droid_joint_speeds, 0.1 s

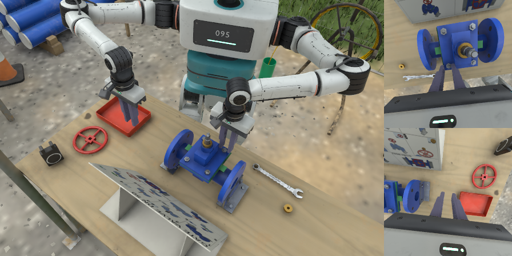R joints 107 56 -101 113 -80 90 77, 419 -253 212, 0 0 -100, -37 -93 0, 24. L joints 103 28 -101 105 -80 82 -127, 423 89 183, 0 0 -100, -37 -93 0, 23. Torso joints 352. Base. Camera 991 87 962, -61 -13 -78, -24 97 3

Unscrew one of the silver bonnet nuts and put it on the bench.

[0.00, 0.00, 0.00, 0.00, 0.00, 0.00, 0.00, 0.82, -0.04, -0.02, -0.02, -0.01, -0.04, -0.03, -0.03, 0.82, 0.000, 0.000, 0.000, 0.00]
